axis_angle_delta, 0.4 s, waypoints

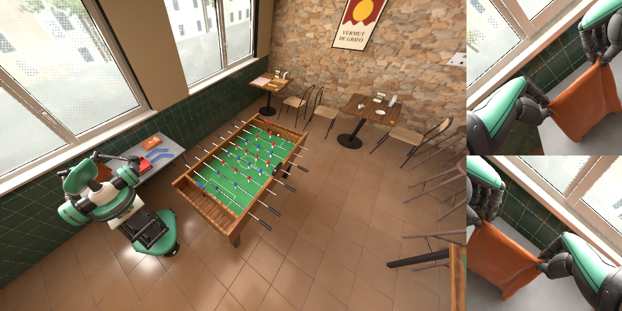R 677 -62 233, 20 11 -97, 96 17 22, 3, tips 16 36 125, 22 52 126, 6 54 126, -12 47 122, -28 49 109. L 671 99 230, 19 -11 -98, -96 17 -20, 2, tips 16 -34 124, 22 -51 126, 8 -51 125, -13 -47 122, -27 -49 109. Base. Camera -1169 -233 1436, 46 -48 -74, -77 -64 -6

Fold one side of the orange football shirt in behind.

right position: -4.6 0.0 -1.8; rotation: 0.02 -1.00 -0.03 1.9; gripper: 0.0; thumb: 0.5 4.3 -2.4; index: -0.4 -2.5 -1.2; middle: -0.1 -1.2 -0.6; ring: 0.0 0.0 0.0; little: 0.0 0.0 0.0
left position: -4.6 -0.1 -1.7; rotation: -0.02 -1.00 0.00 1.8; gripper: 0.0; thumb: 0.4 -4.2 -2.3; index: -0.3 2.5 -1.3; middle: -0.3 1.1 -0.6; ring: 0.0 -0.1 0.0; little: 0.0 0.0 0.0
base: 0.0 0.0 0.0
